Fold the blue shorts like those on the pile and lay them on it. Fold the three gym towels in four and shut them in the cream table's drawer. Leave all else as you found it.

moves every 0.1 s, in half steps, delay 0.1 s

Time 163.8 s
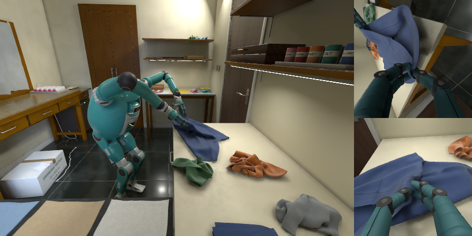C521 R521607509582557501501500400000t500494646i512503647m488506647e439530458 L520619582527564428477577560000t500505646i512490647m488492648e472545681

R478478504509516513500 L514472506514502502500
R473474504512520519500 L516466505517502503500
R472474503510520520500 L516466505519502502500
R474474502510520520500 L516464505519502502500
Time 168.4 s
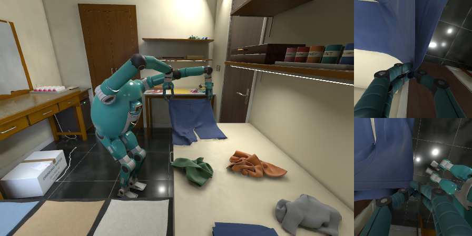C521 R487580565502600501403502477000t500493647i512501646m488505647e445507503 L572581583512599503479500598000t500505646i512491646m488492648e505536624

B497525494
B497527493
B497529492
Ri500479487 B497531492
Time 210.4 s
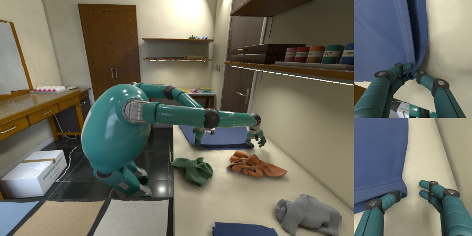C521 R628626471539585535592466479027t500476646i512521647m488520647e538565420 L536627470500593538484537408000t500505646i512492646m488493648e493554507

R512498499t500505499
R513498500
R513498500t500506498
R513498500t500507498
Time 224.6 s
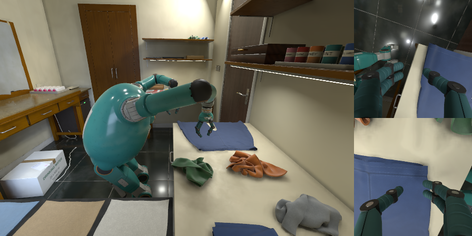C521 R546611476499600500403499475040t500471645i512528647m488528647e522531408 L497606563500600500597500526039t500529645i512472646m488472646e457547627

B505534463
B505534463
B505534463
B505532465
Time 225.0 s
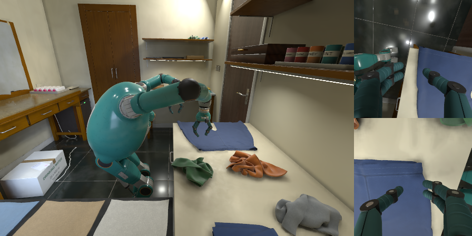C521 R542611477499600500401499486040t500471645i512528647m488528647e511531412 L503606569500600500599500515039t500529645i512472646m488472646e470547637

B504528469
B503524474
B503519479
B502514485
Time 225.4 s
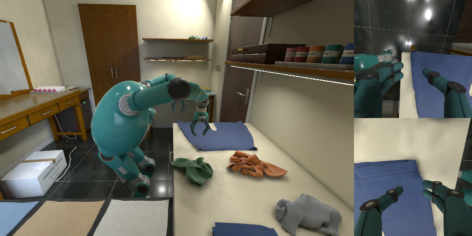C521 R539611478499600500400499495040t500471645i512528647m488528647e502531416 L508606574500600500600500505039t500529645i512472646m488472646e482547644

B501507492
hold
hold
hold
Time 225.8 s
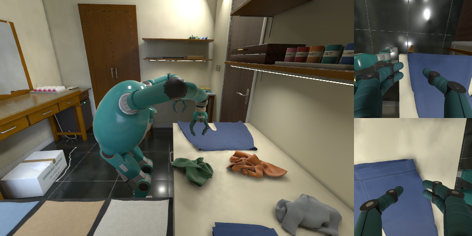C521 R538611479499600500400499498040t500471645i512528647m488528647e499531418 L511606575500600500600500502039t500529645i512472646m488472646e486547646

hold
hold
E494501
E479501
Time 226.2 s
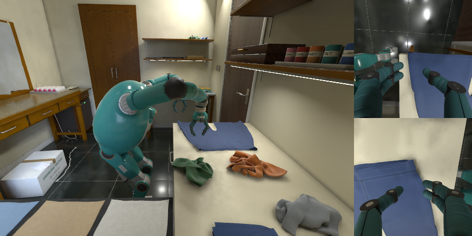C521 R538611478499600500400499498040t500471645i512528647m488528647e499531417 L510606575500600500600500502039t500529645i512472646m488472646e486547646

E465500
E465500
hold
hold
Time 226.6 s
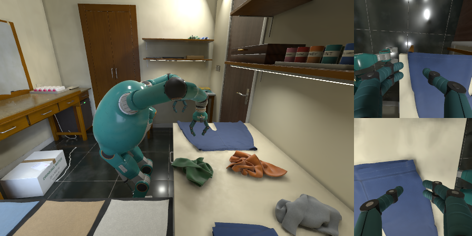C521 R538611478499600500400499498040t500471645i512528647m488528647e499531418 L510606575500600500600500502039t500529645i512472646m488472646e486547646

hold
hold
hold
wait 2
R500518494500492500500 L500526490500496500500
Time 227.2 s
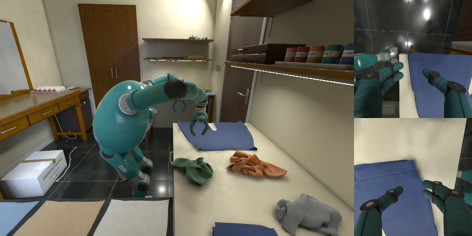C521 R538611478499600500400499498040t500471645i512528647m488528647e499531418 L510606575500600500600500502039t500529645i512472646m488472646e486547646

R500538488500484500500 L501552482500490500500
R500546484500480500500 L501562478500488500500
R500544484500480498500 L501558478500488500500
R500544486500480498500 L499558480500488500500
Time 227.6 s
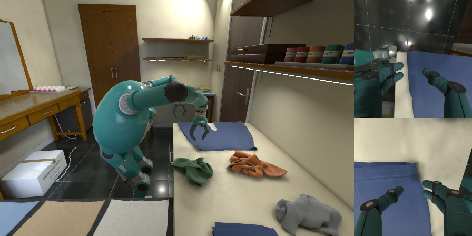C521 R538618475499600500401499486040t500471645i512528647m488528647e500534417 L511616571500600500600500509039t500529645i512472646m488472646e490552644

R500542488500482500500 L499558482500490500500
R500532492500490500500 L500542488500494500500
R502520498 L502522494
R502514500 L502514500
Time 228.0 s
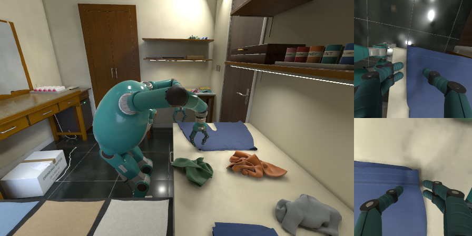C521 R538626473500600500403500476040t500471645i512528647m488528647e501538415 L511626568499600500599501515039t500529645i512472646m488472646e495560640

R502514500 L502514500
R502514500 L500514500
R502514500 L500514500
R502514500 L502514502
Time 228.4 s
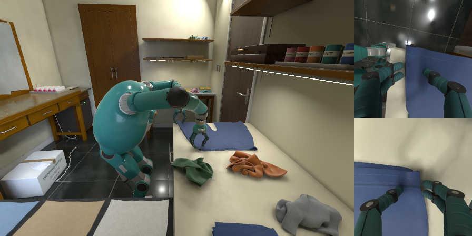C521 R539629473500600500403500476040t500471645i512528647m488528647e502540416 L511630568500600500599500515039t500529645i512472646m488472646e495562640

R500514500 L502512500
R500508500 L500508500
L500506500500500500500
L500506500t500502501
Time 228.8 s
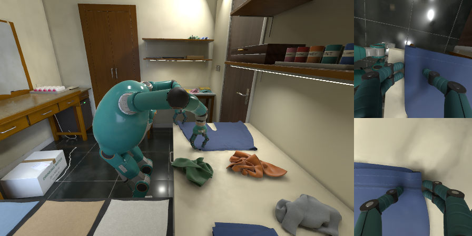C521 R539631474501600500403501477039t500472645i512528647m488528647e502541416 L511631568500600500599500515038t500528645i512472646m488472646e495563640

hold
R500506498500498502500t500503501i500496500m500495500 Lt500498501i500504500m500504500
Rt500504501i500495500 Lt500497501
R498506500500500502500i500495500m500494500 Lt500497501i500504500m500504500
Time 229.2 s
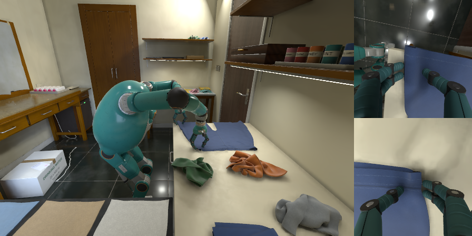C521 R539631473501600500403501476036t500473645i512526647m488526647e502541416 L511631568501600500599499515036t500527645i512474646m488474646e495563640

Rt500505500i500495500m500494500e502496504 Lt500496500i500504500m500504500
Rt500505500i500495500m500494500 Lt500496500i500504500m500504500
Rt500505500i500495500m500494500 Lt500496500i500504500m500504500
Rt500505500i500495500m500494500 Lt500496500i500504500m500504500
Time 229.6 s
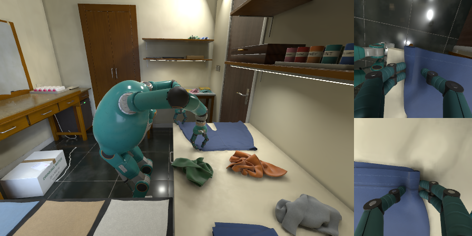C521 R539631474501600500403501476026t500477646i512521647m488520647e502540416 L512631568501600500599499515029t500524645i512479646m488479646e495562640

Rt500501500i500495500m500494500 Lt500501500i500504500m500504500
Ri500495500m500494500 Li500504500m500504500
Rt500499500i500495500m500494500 Li500504500m500504500
Ri500495500m500494500 Li500504500m500504500
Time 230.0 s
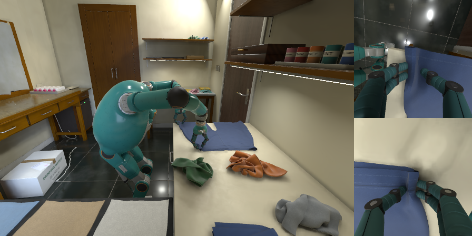C521 R539631474501600500403501476019t500478646i512515647m488513647e502540416 L512631568501600500599499515024t500524645i512483646m488483646e495563640

Ri500494500m500494500 Lt500502501i500504500m500504500
Ri500494500m500494499 Li500504500m500504500
Ri500494500m500493499 Li500505500m500504500
Ri500494499m500494499 Li500505500m500505500
